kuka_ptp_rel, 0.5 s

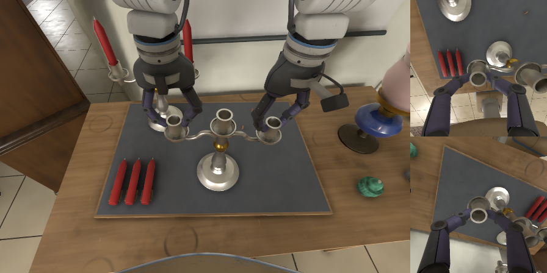R joints 135 15 -110 110 -69 36 75, 345 -143 234, 0 0 -100, -33 94 0, 22, tips 0 -20 146, 0 19 146. L joints 146 -5 -128 99 -37 46 -73, 354 57 234, 0 0 -100, -2 -100 0, 22, tips 0 19 146, 0 -20 146. Torso joints 450. Base. Head -1 54. Camera 99 -2 530, 59 -1 -81, -1 -100 0

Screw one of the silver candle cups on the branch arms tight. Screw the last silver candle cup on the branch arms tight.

R: PTP_REL {A1 0.00, A2 0.28, A3 -0.07, A4 -0.13, A5 0.14, A6 0.21, A7 60.07}
R: GRIP(7.7)
L: PTP_REL {A1 1.22, A2 -1.09, A3 -2.18, A4 -0.23, A5 3.40, A6 1.15, A7 -58.38}
L: GRIP(7.8)
